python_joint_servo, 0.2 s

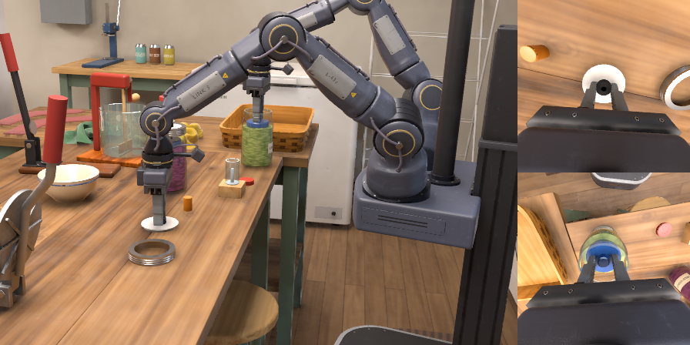R joints -25 40 -10 81 -14 66 14, 522 -87 149, 0 0 -100, -17 99 0, 31. L joints 15 46 -21 71 -3 56 -4, 523 463 22, 0 0 -100, -40 92 0, 26. Torso joints 453. Base. Camera -172 1571 530, 37 -88 -29, -92 -39 3
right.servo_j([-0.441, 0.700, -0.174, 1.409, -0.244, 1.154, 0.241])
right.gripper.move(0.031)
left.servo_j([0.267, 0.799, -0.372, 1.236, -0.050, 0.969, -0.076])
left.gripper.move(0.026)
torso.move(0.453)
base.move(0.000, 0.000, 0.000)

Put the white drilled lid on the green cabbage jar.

right.servo_j([-0.442, 0.696, -0.174, 1.403, -0.244, 1.163, 0.240])
left.servo_j([0.266, 0.796, -0.372, 1.236, -0.050, 0.971, -0.076])
left.gripper.move(0.021)
